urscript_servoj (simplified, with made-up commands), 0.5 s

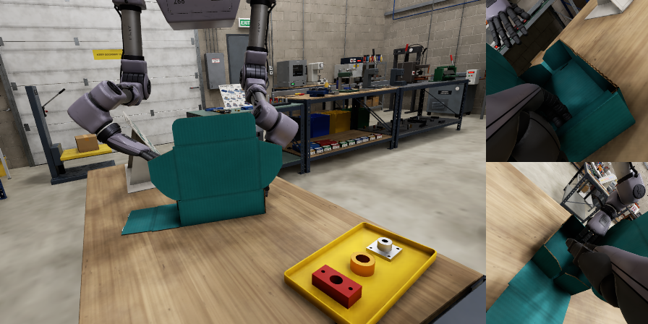R joints -9 7 101 42 -88 -97, 334 -212 123, 15 -2 -99, -10 99 -3, 29, tips 55 104 74, 30 143 97, 5 153 102, -20 144 98, -44 123 85. L joints -7 -9 82 28 -70 -95, 319 109 32, 7 3 -100, -11 99 2, 60, tips 15 -9 124, 24 -84 126, 5 -84 125, -14 -85 121, -36 -85 109. Torso joints 696. Base. Camera 1075 19 378, -95 8 -30, 11 99 -7
right: servoj([-0.1537, 0.1186, 1.7651, 0.7390, -1.5287, -1.6992])
right: rq_move(178)
right: set_thumb([0.055, 0.104, 0.074])
right: set_index([0.030, 0.143, 0.097])
right: set_middle([0.005, 0.153, 0.102])
right: set_ring([-0.020, 0.144, 0.098])
right: set_little([-0.044, 0.123, 0.085])
left: servoj([-0.1229, -0.1548, 1.4257, 0.4937, -1.2245, -1.6655])
left: rq_move(96)
left: set_thumb([0.015, -0.009, 0.124])
left: set_index([0.024, -0.084, 0.126])
left: set_middle([0.005, -0.084, 0.125])
left: set_ring([-0.014, -0.085, 0.121])
left: set_little([-0.036, -0.085, 0.109])
set_torso([0.696])
set_base([0.000, 0.000, 0.0000])

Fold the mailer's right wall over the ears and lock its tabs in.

right: servoj([-0.1019, 0.2202, 1.6971, 0.7126, -1.5814, -1.6492])
right: rq_move(177)
right: set_index([0.030, 0.144, 0.096])
right: set_little([-0.044, 0.124, 0.084])
left: servoj([-0.1151, -0.1600, 1.3985, 0.4895, -1.2064, -1.6727])
left: rq_move(95)
left: set_index([0.024, -0.085, 0.125])
left: set_middle([0.005, -0.085, 0.125])
set_base([0.000, 0.000, -0.0001])
